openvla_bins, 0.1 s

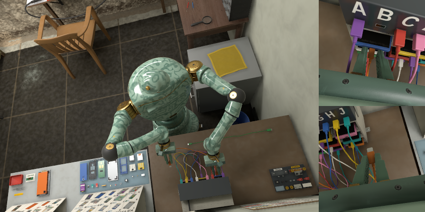R 59 329 1350, 22 87 45, -97 19 12, 14. L 337 392 1347, 23 87 44, -97 20 12, 19. Base. Camera 1577, -18 -37 -91

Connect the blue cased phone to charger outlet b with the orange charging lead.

129 128 128 128 128 128 0 127 123 125 128 128 128 44 128 128 128
